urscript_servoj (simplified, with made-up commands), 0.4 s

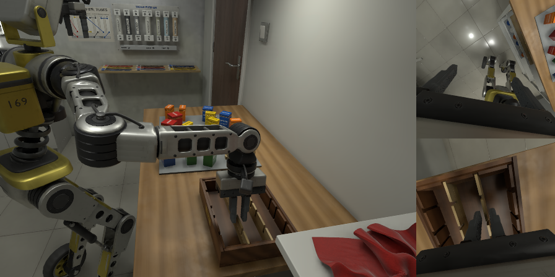R joints 100 121 -104 85 -105 86 100, 113 -694 61, -13 -12 -98, -71 70 1, 17. L joints -9 139 42 101 144 -100 39, 325 240 411, 0 0 -100, 0 -100 0, 110. Torso joints 373. Base. Camera -294 -850 507, 75 47 -47, 55 -83 4
right: servoj([1.7475, 2.1080, -1.8197, 1.4781, -1.8252, 1.5016, 1.7497])
right: rq_move(215)
left: servoj([-0.1511, 2.4223, 0.7334, 1.7687, 2.5050, -1.7428, 0.6855])
left: rq_move(0)
set_torso([0.373])
set_base([0.000, 0.000, 0.0000])

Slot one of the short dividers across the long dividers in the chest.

right: servoj([1.7380, 2.0456, -1.6114, 1.5915, -1.8120, 1.7343, 1.8695])
right: rq_move(205)
set_base([0.000, 0.000, 0.0002])
